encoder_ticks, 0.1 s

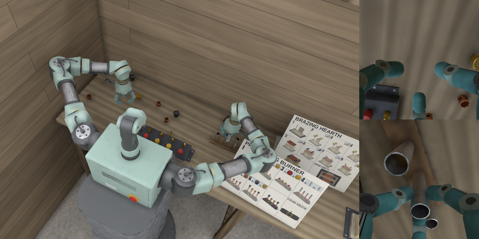R joints 85 50 -91 93 -126 103 62, 525 -305 943, 0 0 -100, -64 77 0, 20, tips 0 -17 147, 16 9 147, -16 9 147. L joints 105 57 -110 114 -115 95 66, 445 299 990, 0 0 -100, 77 64 0, 44, tips 0 30 146, 26 -15 146, -26 -15 147. Torso joints 404. Base. Camera -393 -288 2232, 56 17 -81, 41 -90 10
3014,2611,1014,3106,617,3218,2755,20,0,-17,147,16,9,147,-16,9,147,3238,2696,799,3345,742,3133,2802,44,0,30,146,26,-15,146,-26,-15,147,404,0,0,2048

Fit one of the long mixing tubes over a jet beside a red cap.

3014,2611,1014,3106,617,3218,2755,5,0,-14,146,13,8,145,-13,7,145,3238,2696,799,3345,742,3133,2802,44,0,30,146,26,-14,146,-25,-15,147,404,0,0,2048
